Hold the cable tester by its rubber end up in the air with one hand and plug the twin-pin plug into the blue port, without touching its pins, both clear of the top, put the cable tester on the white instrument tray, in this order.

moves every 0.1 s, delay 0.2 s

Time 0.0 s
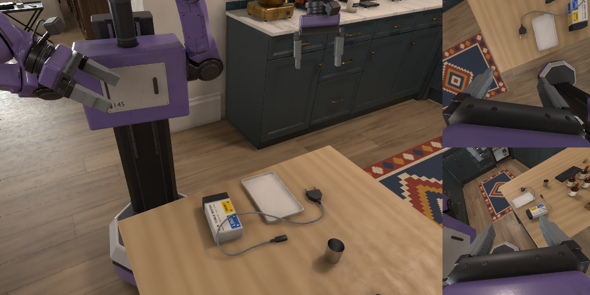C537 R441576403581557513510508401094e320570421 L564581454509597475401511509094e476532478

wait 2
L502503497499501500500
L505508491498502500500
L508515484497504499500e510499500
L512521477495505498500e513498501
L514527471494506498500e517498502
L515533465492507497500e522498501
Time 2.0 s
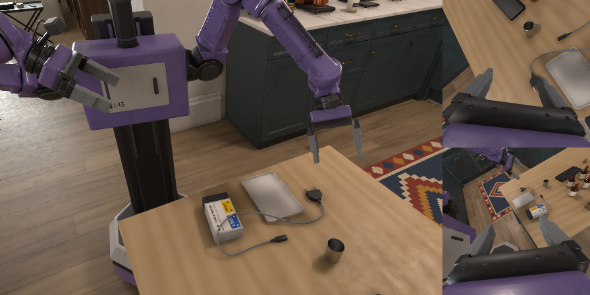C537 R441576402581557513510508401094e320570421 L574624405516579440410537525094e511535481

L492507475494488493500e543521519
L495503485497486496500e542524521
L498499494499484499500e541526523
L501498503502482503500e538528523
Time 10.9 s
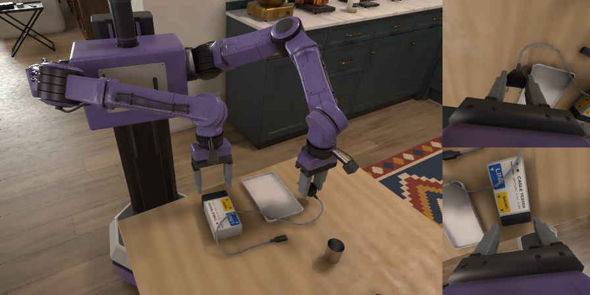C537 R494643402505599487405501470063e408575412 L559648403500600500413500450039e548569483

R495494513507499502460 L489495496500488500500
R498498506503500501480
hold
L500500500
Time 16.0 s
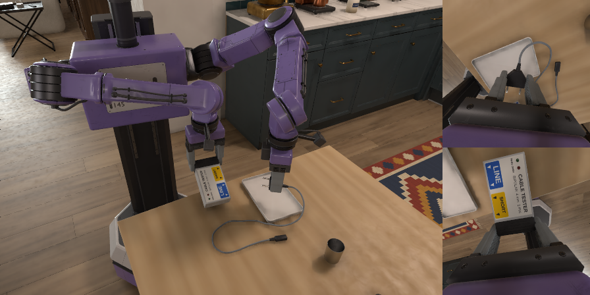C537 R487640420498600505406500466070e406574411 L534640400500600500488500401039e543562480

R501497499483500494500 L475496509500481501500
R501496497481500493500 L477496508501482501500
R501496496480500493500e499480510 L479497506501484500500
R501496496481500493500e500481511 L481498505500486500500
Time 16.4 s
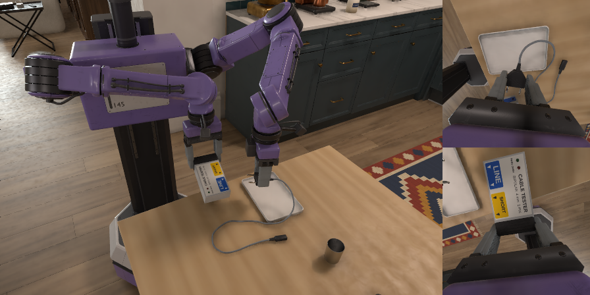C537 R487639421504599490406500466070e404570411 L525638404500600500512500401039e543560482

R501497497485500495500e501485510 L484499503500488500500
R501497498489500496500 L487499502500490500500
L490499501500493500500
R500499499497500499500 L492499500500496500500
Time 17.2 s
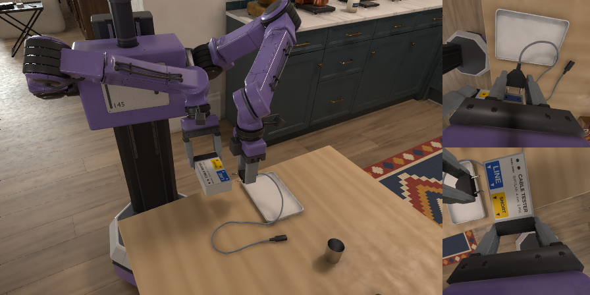C537 R488638420513593466406500466070e404563415 L516637405500600500534500406039e541557481

hold
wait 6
L499499500501500498500
L498498499501500495500
L497498498502500492500
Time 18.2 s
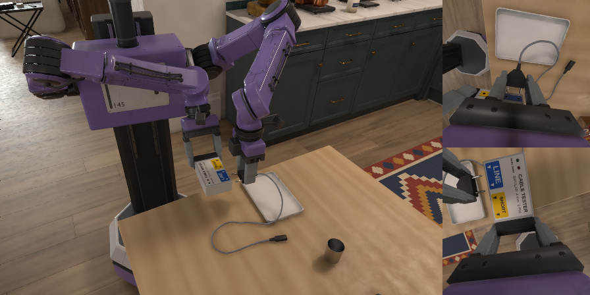C537 R488638420512593466406500466070e404563415 L515637405500600500534500406039e540557481

L496497498503500491500
L496497499503500491500
L497498499503500493500
L498499500502500495500
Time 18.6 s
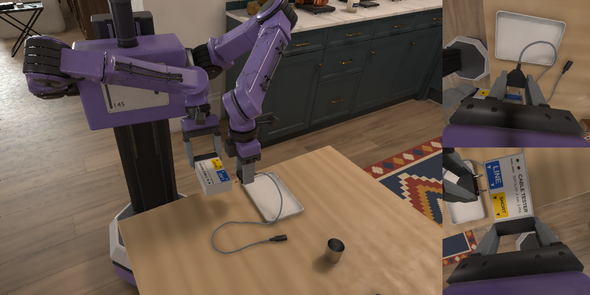C537 R488638420512593466406500466070e404563415 L514637404509600503534500406039e537555478

L500499500
hold
hold
hold
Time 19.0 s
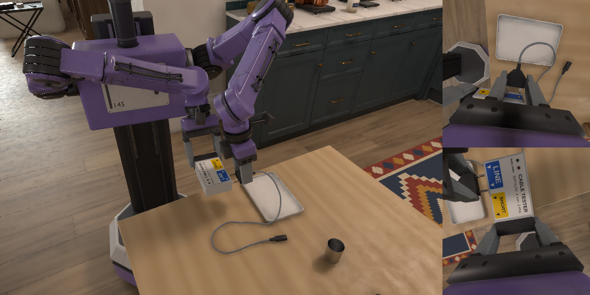C537 R488638420512593466406500466070e404563415 L514636404514599505534500406039e533553475

L497500499
L495500498
L493500498500501500500
L493500498
R500499500499499500500 L493500498
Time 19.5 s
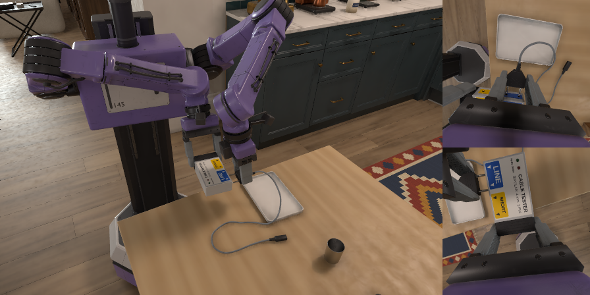C537 R488638420512593466406500466070e404563415 L514636404514599505534500406039e533553475

R501499500 L493500498
R502499501499498499500 L493500498499500501500
L493499498
hold
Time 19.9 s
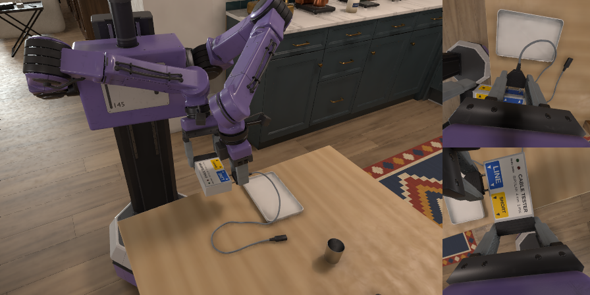C537 R487638419512593466406500466070e404563415 L511636403514599505533500406039e532553473

R502499501500496499500 L496499499500501501500
hold
hold
hold
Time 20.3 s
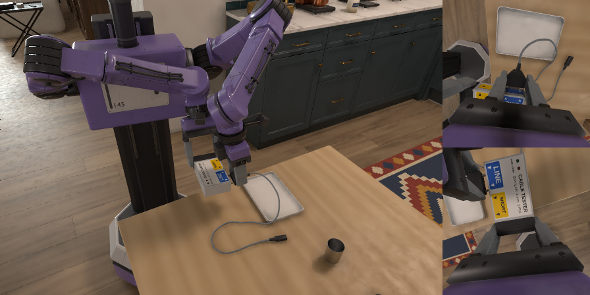C537 R487638419512593465405500467070e404562415 L510637403514599505533500406039e532553473

R503499501 L495499500
R504499501500495499500 L493499500500501501500
L491499500500501502500
R505499501 L490499500500501502500
R506499500499494499500 L490499501
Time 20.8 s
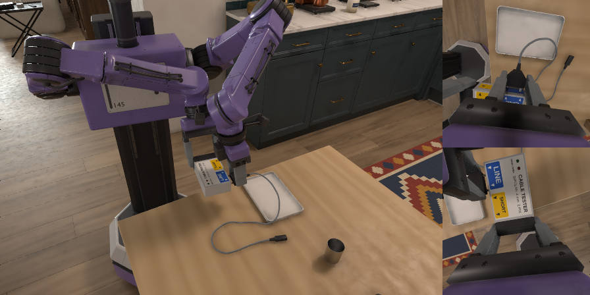C537 R487638419512593465406500467070e404562415 L510637402514599505533500406039e532553473

R506499500500494499500 L490499501500501502500
L489499501500501502500
L488499500
hold
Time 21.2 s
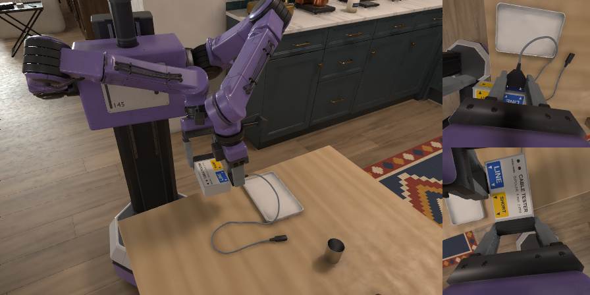C537 R487638419513593465406500467070e404562415 L509637402514599505532500405039e531553472

hold
hold
hold
L492499502501502503500
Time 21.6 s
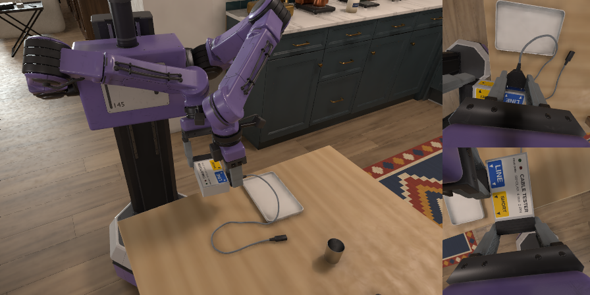C537 R487638419512593466406500467070e404562415 L508637401514599504532500405039e531553471

L492499501501504504500
R507499500499492498500
hold
hold
R506499499 L493499501501501503500
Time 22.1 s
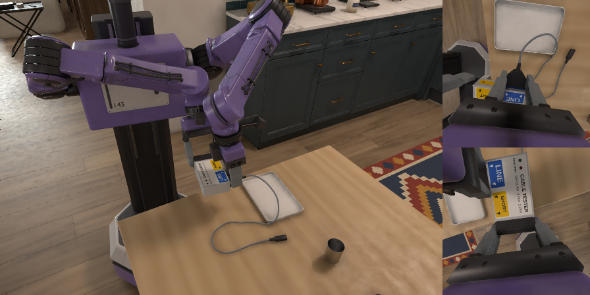C537 R488638420512593466406500466070e404563415 L507637401513599504530500404039e531553471

hold
hold
hold
R504499500499496499500 L495499501500501502500
R502499500499498499500 L497500501500500501500
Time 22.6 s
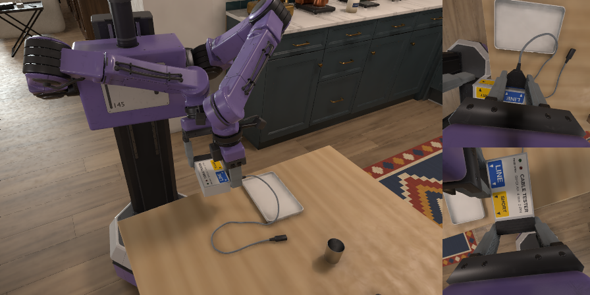C537 R488638419512593466406500466070e404563415 L507637401512599504530500405039e531553471

R500499499499499499500 L499500501500500500500
R498499499499501499500 L501500501
L502500500501500499500
hold
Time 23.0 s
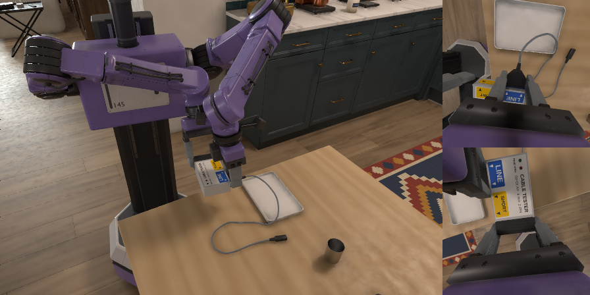C537 R488638419512593465406500466070e404563415 L507637401512599504530500405039e531553471

L502500501
hold
hold
R499500500500501501500 L501499500
R499500500500500501500 L500500500499501500517
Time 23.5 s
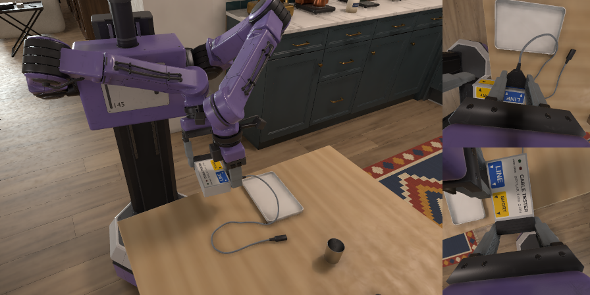C537 R488638419513593465406501466070e403562415 L507637401513599505530501405039e531553471

hold
L499500500
hold
L500498500
L504490502
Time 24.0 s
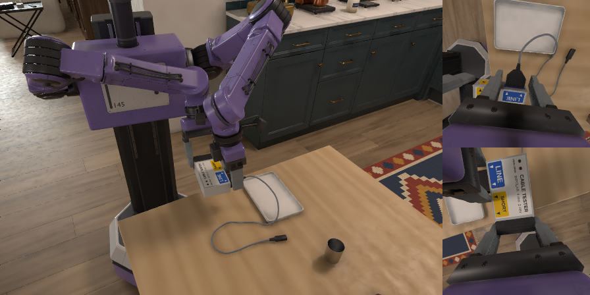C537 R487638419512593465406500466070e404563415 L507637401512599504530500405056e531553471

L509482503e499491510
L514477505500506499500
L517477506499512497500
L518481506499518496500
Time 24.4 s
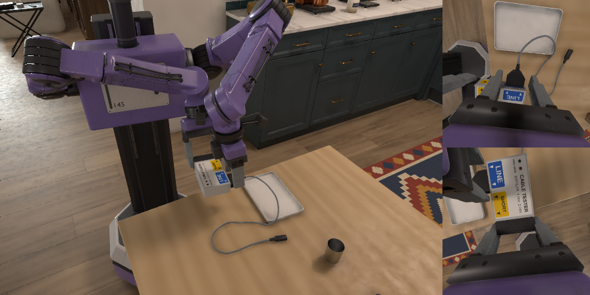C537 R487638419512593465406500466070e404562415 L508634401513599504530500404056e531552473

L519485507499521496500
L519488507499523496500
R501499499 L519491508498524496500
R506501494500499500500 L519493509498524496500
